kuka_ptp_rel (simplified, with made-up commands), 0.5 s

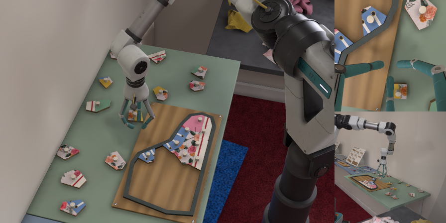R joints 56 90 -98 98 -98 49 -110, 296 -507 73, 0 0 -100, 53 -85 0, 29, tips 0 -21 200, 18 11 200, -18 11 200. Torso joints 539. Base. Camera 714 613 1420, -29 -61 -73, -91 42 1

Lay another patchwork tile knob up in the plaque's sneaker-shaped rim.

PTP_REL {A1 -4.05, A2 0.51, A3 -1.82, A4 -10.26, A5 11.72, A6 -5.67, A7 -6.78}
GRIP(29.1)
